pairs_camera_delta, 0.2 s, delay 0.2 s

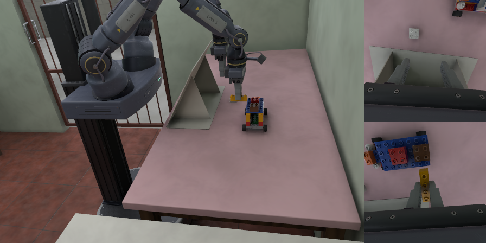R 213 -98 1147, 13 86 50, -27 51 -81, 14. L 181 -223 1341, 13 85 50, -24 52 -82, 60. Base. Camera 1417, -14 -85 -50

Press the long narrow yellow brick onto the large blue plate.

R: position x=+73 y=-32 z=+57 rotation rx=+0.0 ry=-1.3 rz=-1.0 grip=-14 | L: position x=+0 y=+0 z=+0 rotation rx=+0.0 ry=+0.0 rz=+0.1 | base forward=+0 left=+0 turn_left=+0.0
